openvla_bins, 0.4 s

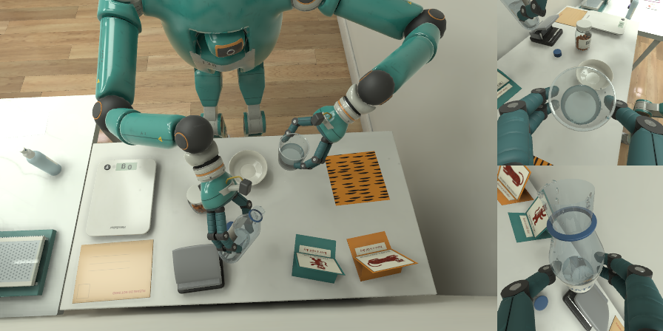R -18 151 603, 36 89 27, -50 43 -75, 47, tips 0 -35 145, 12 28 147, -12 31 147. L 115 -35 728, -66 55 52, -40 -83 38, 65, tips 0 44 145, 12 -38 147, -12 -38 146. Camera 1572, -2 -40 -92

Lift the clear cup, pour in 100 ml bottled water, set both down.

132 156 135 160 177 121 66 128 128 128 128 128 128 128 128 128 143 117 157 128 135 145 101 128 128 128 128 128 128 128 128 128
